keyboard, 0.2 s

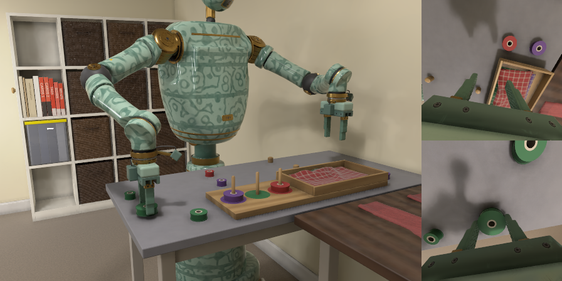R -178 348 876, -1 100 -1, 43 0 -90, 56. L 443 236 1237, -1 100 0, 44 0 -90, 62. Base. Camera 1155, 0 20 98, 100 2 0

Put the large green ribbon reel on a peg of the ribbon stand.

R> d1 r18 w1 x6
